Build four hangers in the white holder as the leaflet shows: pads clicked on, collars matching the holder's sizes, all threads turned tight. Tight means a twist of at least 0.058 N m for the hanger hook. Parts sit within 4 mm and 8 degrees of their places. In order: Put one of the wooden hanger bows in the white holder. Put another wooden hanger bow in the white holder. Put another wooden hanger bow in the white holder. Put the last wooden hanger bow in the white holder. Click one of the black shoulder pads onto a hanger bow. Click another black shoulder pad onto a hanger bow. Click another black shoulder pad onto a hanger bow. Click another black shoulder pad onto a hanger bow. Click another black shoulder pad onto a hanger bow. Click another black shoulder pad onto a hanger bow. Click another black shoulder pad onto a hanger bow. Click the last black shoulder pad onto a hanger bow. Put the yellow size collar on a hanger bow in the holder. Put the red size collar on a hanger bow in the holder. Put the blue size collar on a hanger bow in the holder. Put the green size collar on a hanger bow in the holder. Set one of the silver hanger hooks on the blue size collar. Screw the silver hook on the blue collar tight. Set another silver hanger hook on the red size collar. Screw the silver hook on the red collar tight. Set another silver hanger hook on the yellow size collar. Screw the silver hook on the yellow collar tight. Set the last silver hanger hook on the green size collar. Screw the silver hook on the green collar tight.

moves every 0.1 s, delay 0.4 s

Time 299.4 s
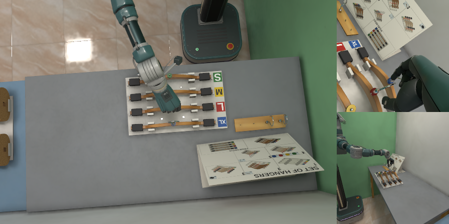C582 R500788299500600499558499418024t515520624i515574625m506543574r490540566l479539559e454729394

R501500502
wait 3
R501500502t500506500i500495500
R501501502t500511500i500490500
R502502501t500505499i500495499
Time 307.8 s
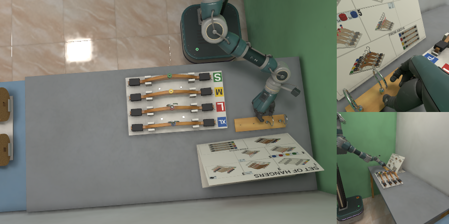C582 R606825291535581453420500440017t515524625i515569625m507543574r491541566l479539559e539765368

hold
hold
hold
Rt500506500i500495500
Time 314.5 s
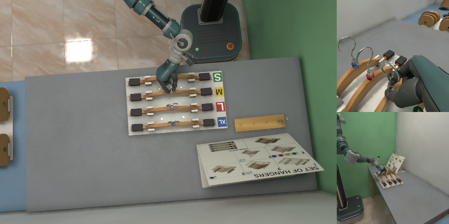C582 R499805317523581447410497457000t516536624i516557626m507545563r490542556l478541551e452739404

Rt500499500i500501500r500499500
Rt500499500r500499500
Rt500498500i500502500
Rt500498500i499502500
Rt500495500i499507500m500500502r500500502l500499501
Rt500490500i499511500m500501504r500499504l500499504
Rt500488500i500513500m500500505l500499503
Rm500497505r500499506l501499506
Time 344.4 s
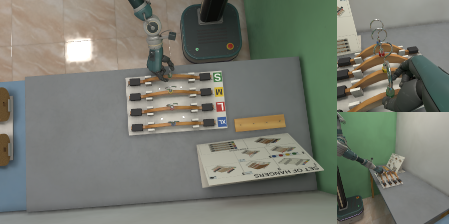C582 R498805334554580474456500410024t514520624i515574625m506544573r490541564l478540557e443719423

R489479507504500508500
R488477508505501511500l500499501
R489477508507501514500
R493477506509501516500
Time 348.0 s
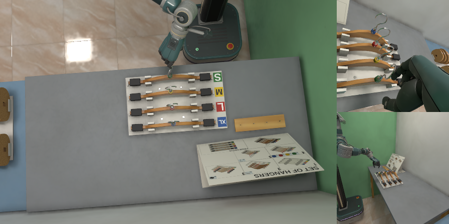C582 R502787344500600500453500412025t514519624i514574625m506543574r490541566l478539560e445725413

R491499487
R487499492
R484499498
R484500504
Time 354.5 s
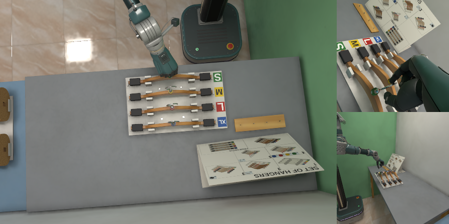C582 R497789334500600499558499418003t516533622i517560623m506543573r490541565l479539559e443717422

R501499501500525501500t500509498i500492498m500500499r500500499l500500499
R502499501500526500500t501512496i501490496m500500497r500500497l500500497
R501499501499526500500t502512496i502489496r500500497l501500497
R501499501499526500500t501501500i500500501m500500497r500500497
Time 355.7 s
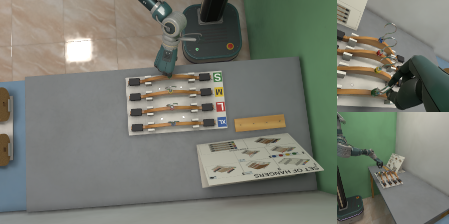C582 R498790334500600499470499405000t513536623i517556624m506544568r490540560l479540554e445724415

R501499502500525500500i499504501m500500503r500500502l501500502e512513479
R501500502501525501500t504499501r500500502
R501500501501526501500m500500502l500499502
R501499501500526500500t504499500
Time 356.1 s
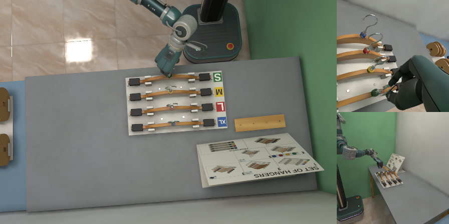C582 R498790334500600499438500422002t512534624i516558624m506544568r490541561l478540555e448730407

R501499502500524500500r500500501
R501499502500515500500m500500501e508504489
hold
hold
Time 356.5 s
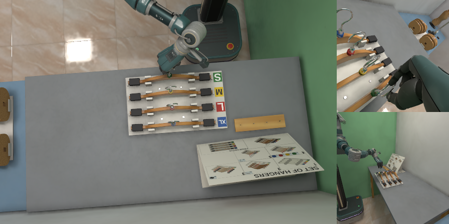C582 R498790334500600500414500449003t510533624i516558624m506544571r490541563l479539557e453736398

hold
R501500501500486500500t506496502i498507502r500500501
R500500500500472500500t506479504i498523504m500500501l501500501
R499499502500465501500t503462501i498540501m500500502r500500502
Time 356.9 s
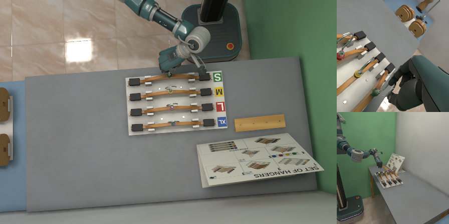C582 R498790334500600500406500465004t509532623i517558624m506544572r490541564l478539558e457738394

R500498501500467500500t503461498i500539497l500500501
R502495501500478500500l500500501
R502490500499490500500
R502480501499496500500
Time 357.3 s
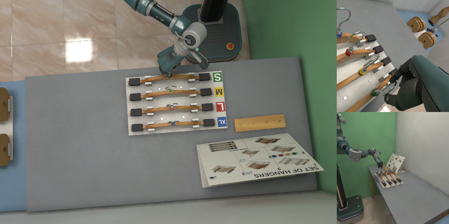C582 R498790334500600500418500443023t513521627i515573628m506544573r490541565l479539558e454736398

R500471502500497500500
R495465505
R487465507
R475471512500500499500
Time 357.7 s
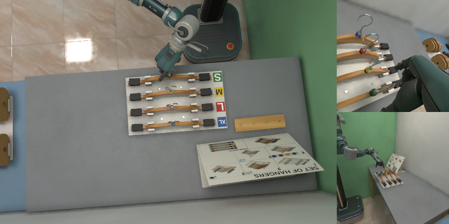C582 R498787334499600500437499423071t515489623i515605624m506544574r490541566l479539560e449731405

R463477516
R456481519
R454483520
R455484519
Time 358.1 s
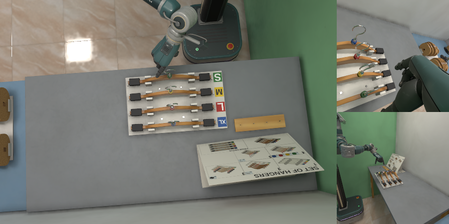C582 R494773335499600500438499421072t515488623i515605624m506544574r490541566l479539560e447725409

R458485518e501475545
R469489514
R480493509499500500500
R491497504
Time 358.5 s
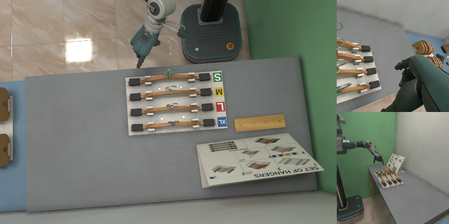C582 R475766342500600500438500421072t515488623i515605624m506544574r490541566l479539560e442712427

hold
hold
R501499501
R501499501
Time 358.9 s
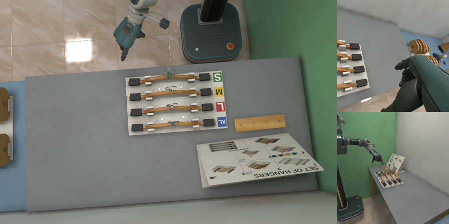C582 R463762347500600499438500421072t515488623i515605624m506544574r490541566l479539560e443704442

hold
hold
hold
hold
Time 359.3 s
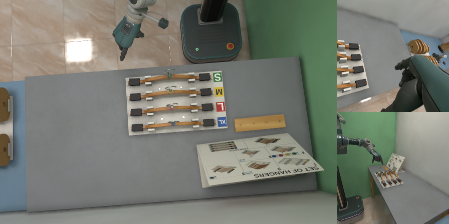C582 R462762347500600500438500421072t515488623i515605624m506544574r490541566l479539560e443704442

hold
hold
hold
hold
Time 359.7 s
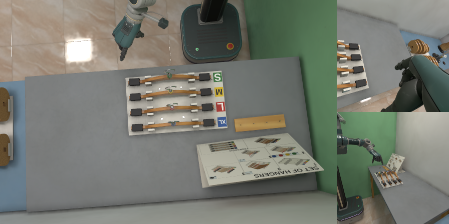C582 R462762347500600500438500421072t515488623i515605624m506544574r490541566l479539560e443704442

hold
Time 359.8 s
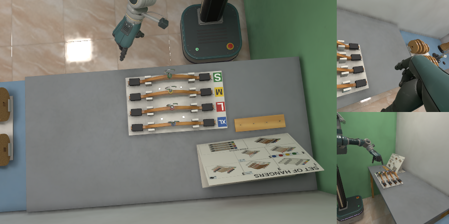C582 R462762347500600500438500421072t515488623i515605624m506544574r490541566l479539560e443704442

hold
hold
hold
hold
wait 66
done
